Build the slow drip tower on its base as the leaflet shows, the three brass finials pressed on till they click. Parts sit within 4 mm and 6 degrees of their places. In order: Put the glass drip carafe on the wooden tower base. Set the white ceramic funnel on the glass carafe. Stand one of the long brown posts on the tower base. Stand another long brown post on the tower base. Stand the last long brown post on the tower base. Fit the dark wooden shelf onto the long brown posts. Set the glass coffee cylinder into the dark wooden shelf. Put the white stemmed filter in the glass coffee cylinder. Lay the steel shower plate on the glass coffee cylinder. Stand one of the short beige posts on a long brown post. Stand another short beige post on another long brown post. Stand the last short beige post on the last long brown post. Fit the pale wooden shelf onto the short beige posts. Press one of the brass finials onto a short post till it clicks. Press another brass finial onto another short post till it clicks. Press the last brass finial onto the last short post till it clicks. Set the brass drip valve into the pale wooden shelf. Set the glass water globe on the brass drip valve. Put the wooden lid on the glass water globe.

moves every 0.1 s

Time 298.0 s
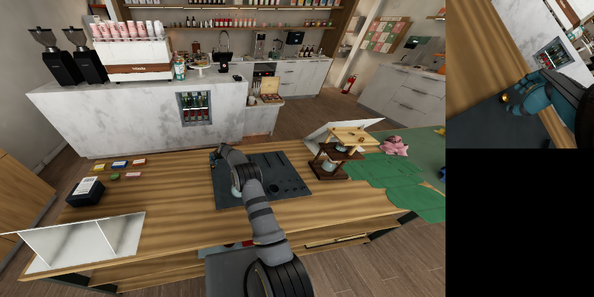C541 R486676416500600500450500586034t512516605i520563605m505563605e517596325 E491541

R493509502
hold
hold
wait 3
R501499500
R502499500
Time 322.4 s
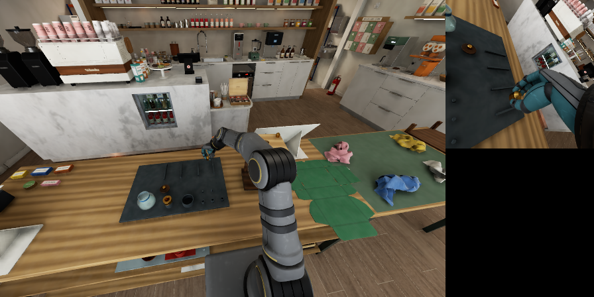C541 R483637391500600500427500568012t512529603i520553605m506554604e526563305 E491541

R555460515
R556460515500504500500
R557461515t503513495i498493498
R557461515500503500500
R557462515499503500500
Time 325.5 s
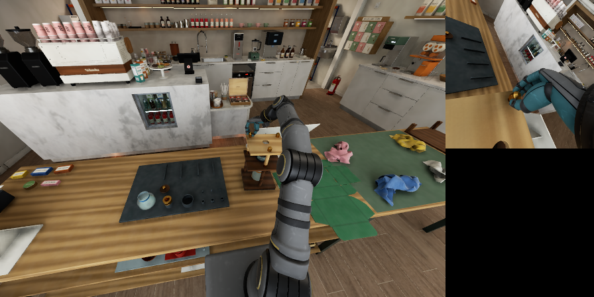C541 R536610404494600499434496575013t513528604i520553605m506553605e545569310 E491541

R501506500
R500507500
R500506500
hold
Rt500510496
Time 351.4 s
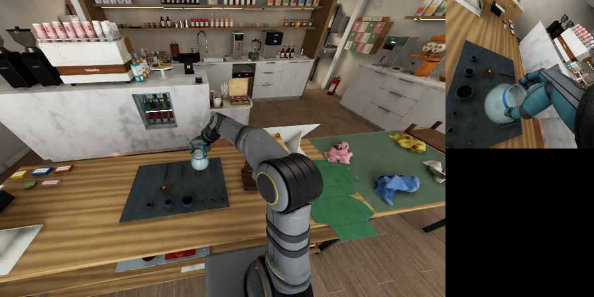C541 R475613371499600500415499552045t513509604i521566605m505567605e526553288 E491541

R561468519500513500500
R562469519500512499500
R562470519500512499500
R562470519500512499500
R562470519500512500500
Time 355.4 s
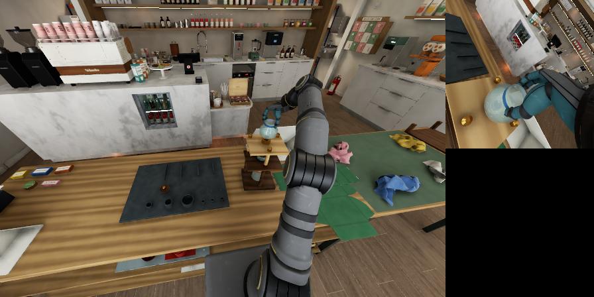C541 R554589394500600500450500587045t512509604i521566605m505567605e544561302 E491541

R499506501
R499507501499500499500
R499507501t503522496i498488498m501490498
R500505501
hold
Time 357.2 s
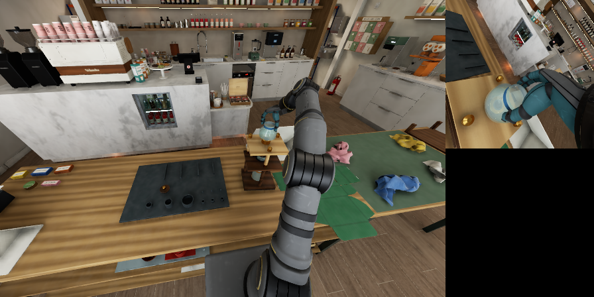C541 R553592394501600498450502587064t513501604i520577605m506577606e544562302 E491541

hold
hold
R500490500
R498480500
R491474499
R480476497500499500500
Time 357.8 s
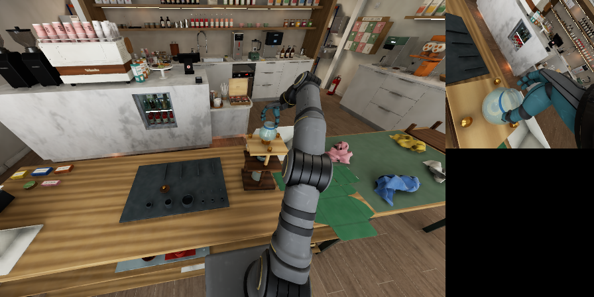C541 R552586394501600498450502587064t512501604i520577605m505577606e544563303 E491541

R464488494500497500500
R450502492500496500500
R441516490500496501500
R437525490500496501500
R436531489501496500500
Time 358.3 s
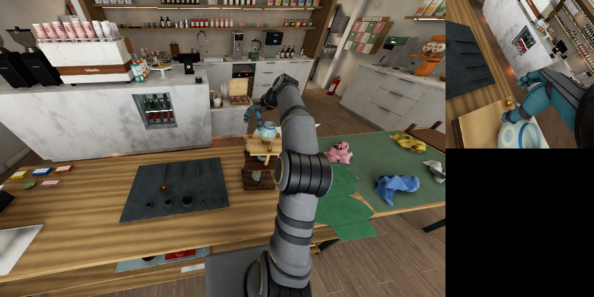C541 R530589391501600498446502584064t513501604i520577605m505577606e537557297 E491541

R436534490500495500500
R437536489500495500500
R438538490500495500500
R439539490500495501500
R440540490500495501500
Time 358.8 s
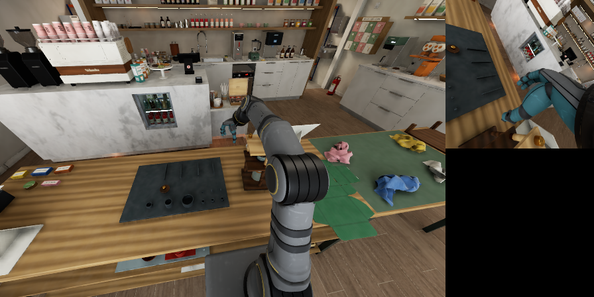C541 R504605388501600499440501580064t513501604i520577605m505577606e530554292 E491541

R441540490500494501500
R441541490501494500500
R441541491501494500500
R441542491501495500500
R441542491500495501500
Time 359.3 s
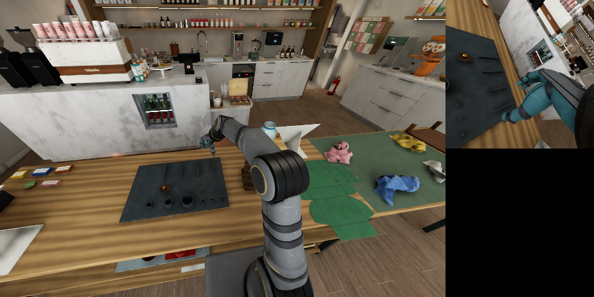C541 R479622385501600499434501575064t513501604i520577605m505577606e524556295 E491541

R442543490500495501500
R443543490500495501500
R443543491501494500500
R443544491501494500500
R443544491501495501500
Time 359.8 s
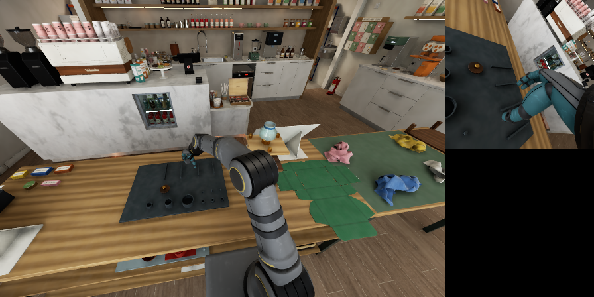C541 R455640381501600500428501569064t513501604i520577605m505577606e514563302 E491541

R443545490500495501500
R444545491500495501500
R445545491501495501500
R445546491501495501500
R446545491501496501500
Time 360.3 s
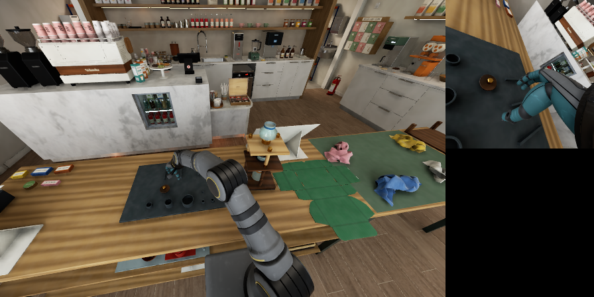C541 R431659378500600500423500564064t513501604i520577605m505577606e500577309 E491541

R450544492501496500500
R458539493
R466533495500497501500
R477524497
R486517498
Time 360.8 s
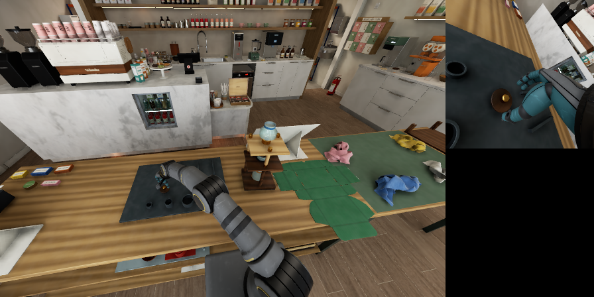C541 R416674376500600500421500561064t513501604i520577605m505577606e489596310 E491541

hold
R498504500
hold
hold
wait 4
R502498500
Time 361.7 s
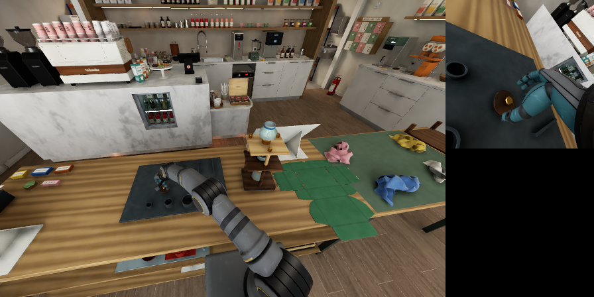C541 R414676376500600500421500561064t513501604i520577605m505577606e488599310 E491541

hold
hold
hold
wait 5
R501506500t500506500i500495500m500495500
R502513499501500499500t500511500i500489500m500489500
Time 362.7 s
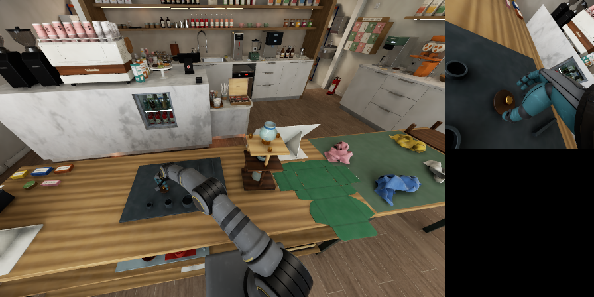C541 R415677376500600500421500561058t513504605i520574605m505574606e488599310 E491541

R502517499t500512500i500488500m500488500
R501517500t500502500i500497500m500496500
R501512500t500506500i500498500m500497499
Rt500501500i500497500m500497500
Rt500504500i500495500m500496500
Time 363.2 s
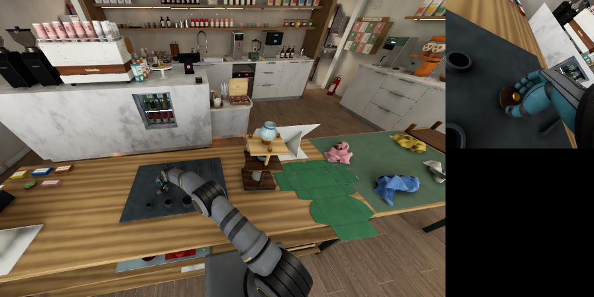C541 R415682375501600501421500561039t513513605i520565605m505564605e487602310 E491541

Ri500498500m500498500
Rt501511498i499495499m500495498
Rt500501500i500499500m500499500
Rt500504500i500496500m500497500
Ri500496501m500497501
Rt500508500i500491500m500491500
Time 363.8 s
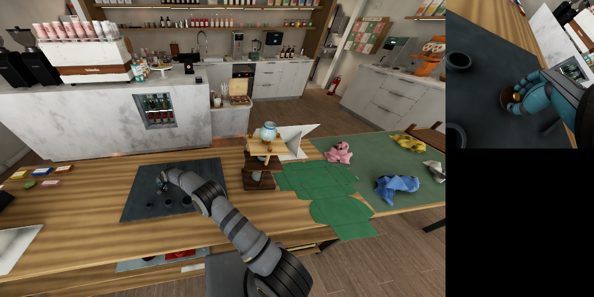C541 R415682375501600501421500561028t513519604i520559606m505560605e487603311 E491541

Rt500502500i500499500m500499500
Rt500507499i500496499m500496499
Rt500503500i500495500m500496500
Ri500495500
Rt500502500m500496500
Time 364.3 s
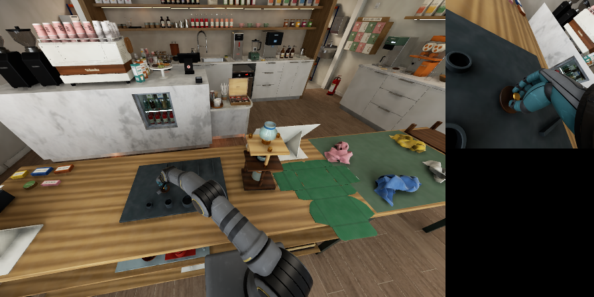C541 R415682375501600501421500561014t513525604i520552606m505551605e487603311 E491541

Rt500501500m500499500
Rt500507498i499496499m500498499
Rt501512497i499494498m500496498
Rt501512496i499494498m500495498
Rt501512496i499492497m500494497
hold
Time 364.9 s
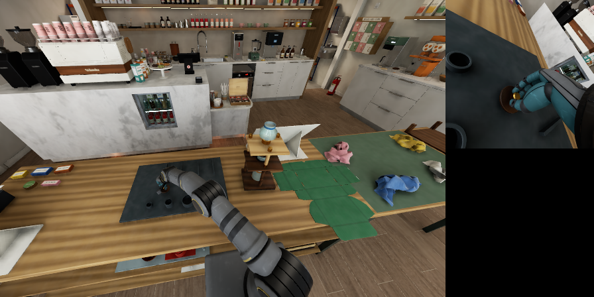C541 R415682375501600501421500561011t513527604i520551605m505551605e487603310 E491541

Rm500494498
Rt502512496i499493498
hold
hold
R504490501
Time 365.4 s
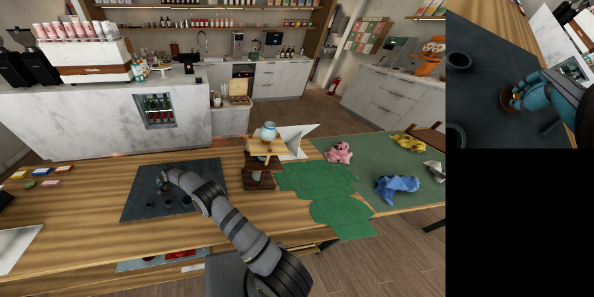C541 R415682375501600501421500561011t513527604i521551605m506550605e487602310 E491541

R508480501500501501500
R519468503500502501500
R530460505500504500500
R541453507499505500500e522448494
R547450508499506500500
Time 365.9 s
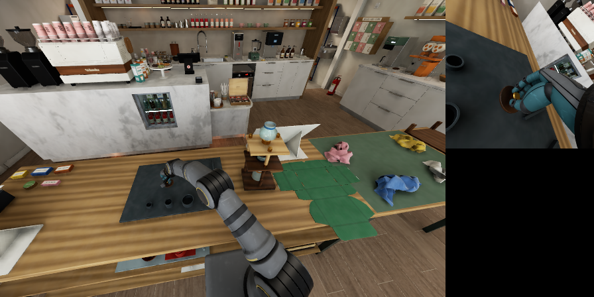C541 R425668377500600501423499564011t513527604i521551605m506550605e493588310 E491541

R552449508499506500500
R554450509500506499500
R555450509500507499500
R555451509499507499500
R556451509499507500500
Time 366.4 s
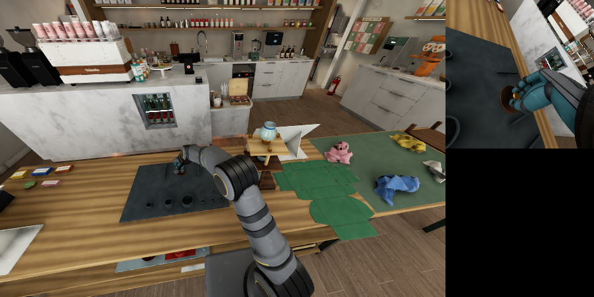C541 R447647380500600501430499571011t513527604i521551605m506550605e505569304 E491541

R557452509499507500500
R557452509499507500500
R557453509499508500500
R557453510500508500500
R558454510500508499500
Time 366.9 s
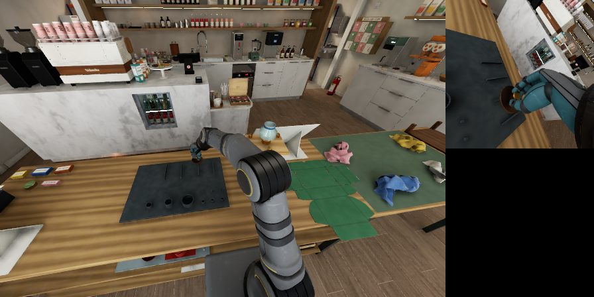C541 R470628383499600501438499578011t513527604i521551605m506550605e518558297 E491541

R558454510500508499500
R558455510499508500500
R558455510499508500500
R558456509499507500500
R559456509500507500500
